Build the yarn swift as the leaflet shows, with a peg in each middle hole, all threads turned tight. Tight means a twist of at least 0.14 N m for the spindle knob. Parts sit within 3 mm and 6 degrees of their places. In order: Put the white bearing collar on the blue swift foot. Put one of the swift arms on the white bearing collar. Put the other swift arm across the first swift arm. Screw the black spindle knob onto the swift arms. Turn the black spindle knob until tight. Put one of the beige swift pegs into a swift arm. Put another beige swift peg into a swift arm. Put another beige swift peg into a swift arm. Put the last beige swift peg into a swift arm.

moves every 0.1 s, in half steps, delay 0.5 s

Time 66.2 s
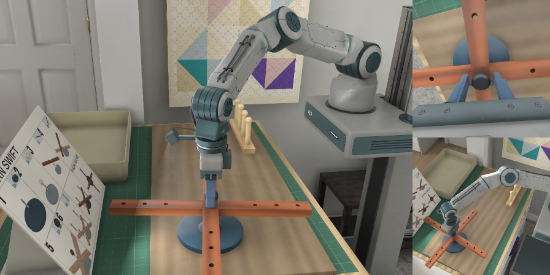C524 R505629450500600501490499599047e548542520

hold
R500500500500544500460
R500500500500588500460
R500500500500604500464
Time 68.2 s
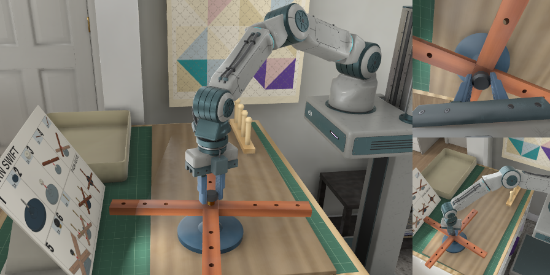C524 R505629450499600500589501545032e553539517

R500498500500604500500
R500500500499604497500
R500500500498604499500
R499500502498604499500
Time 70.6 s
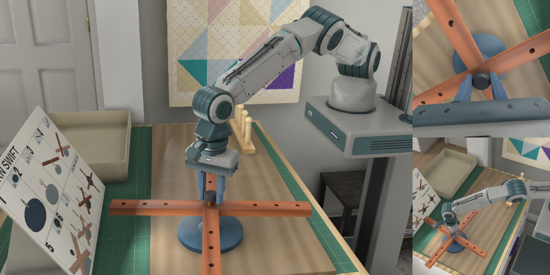C524 R505629450500600501407499538032e570539500

R499500502500390500500
R500500500500390500500
R500498500500390500500
R500498500500390500500
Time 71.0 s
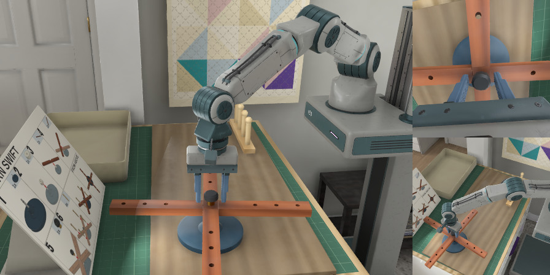C524 R505629450499600501401500485047e568538502

R500500500500390500500
R499500502500392500500
R500500500500392500500
R500500500500390500500
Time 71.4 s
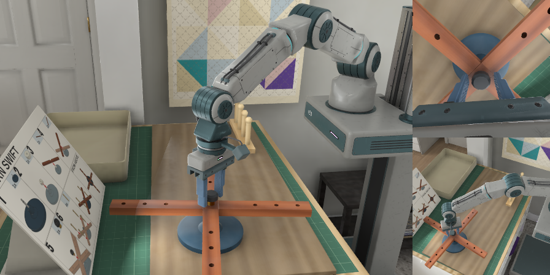C524 R505629450499600501444500417047e564537505

R502500501500390500500
R501500503499390502500
R499500502499390502500
R500498500500390500500
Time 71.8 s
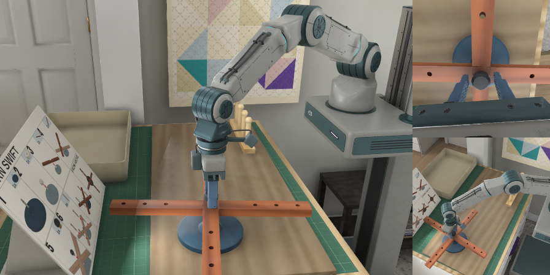C524 R505629450500600501522501403047e561537509

R500500500500392500500
R500500500500392500500
R501500503502390501500
R502500501500390500500
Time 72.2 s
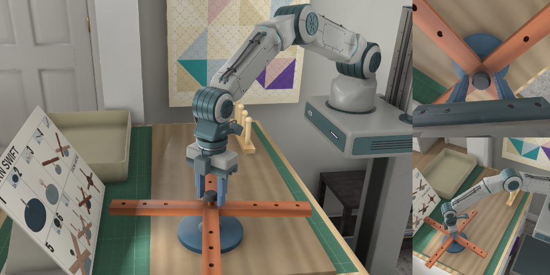C524 R505629450499600500587501450047e557537512

R500500500499390502500
R500500500499390502500
R500500500500390500500e480516518
R500500500500390500500
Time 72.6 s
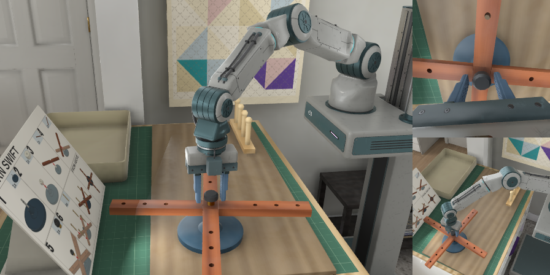C524 R505629450500600500596500529047e554539516

R499500502500392500500
R502500501500390500500
R500500500499398502500
R499498502499436502500
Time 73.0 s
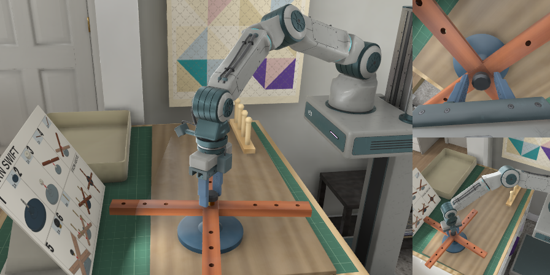C524 R505629450499600500543500590047e551540519

hold
hold
R501502498500500500500
hold
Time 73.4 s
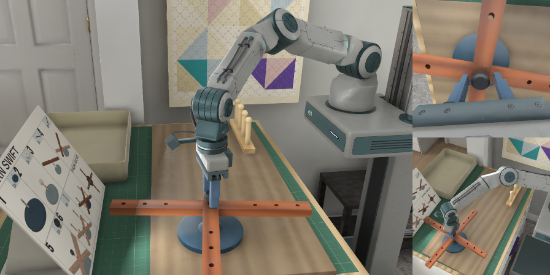C524 R505629450500600501463499593047e547544522

R500500500500500500460
R500498500500500500460
R500498500500500500464
hold
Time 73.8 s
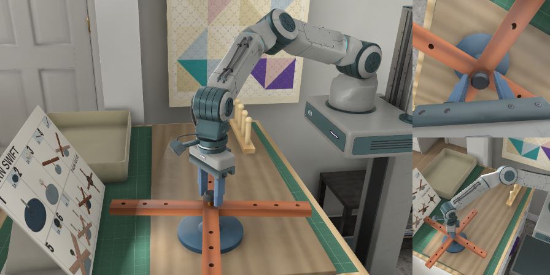C524 R505629450499600500439499579047e546544523

R499500502500508500500
R499500502500544500500
R499500502500582500500
R499500502501600498500
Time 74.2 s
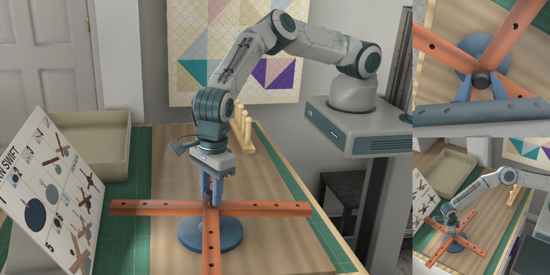C524 R505629449499600500438499579033e546544522

R499500502501604498500
R499500502500606500500
R499500502500606500500
R499500502500604500500
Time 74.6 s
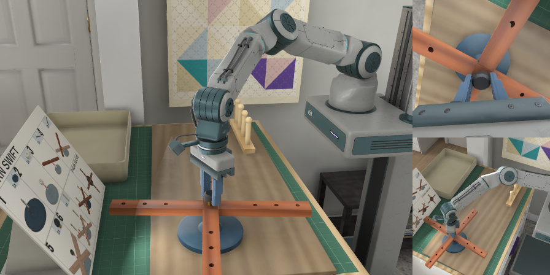C524 R505629449499600500450499586033e547544522

R499500502500604500500
R499500502500606500500
R499500502500606500500
R499500502500604500500
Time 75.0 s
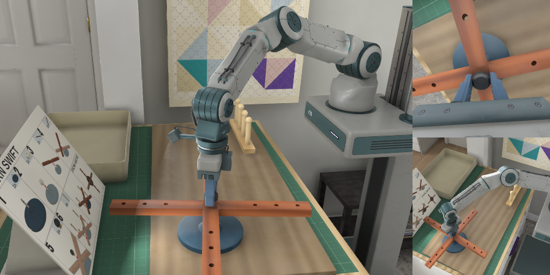C524 R505629449499600500524500597033e550541519

R499500502498604499500
R499500502498604499500
R499500502501604498500
R499500502501606498500
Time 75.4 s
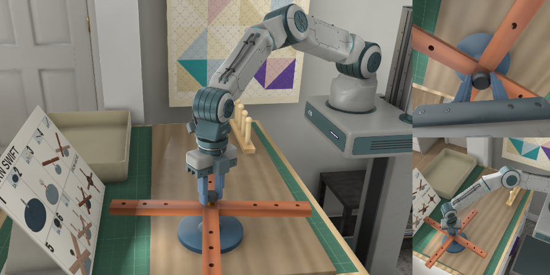C524 R505629450499600500586500552033e553539517

R500500500498606499500
R500500500498604499500
R500500500498602499500
R500500500498594499500
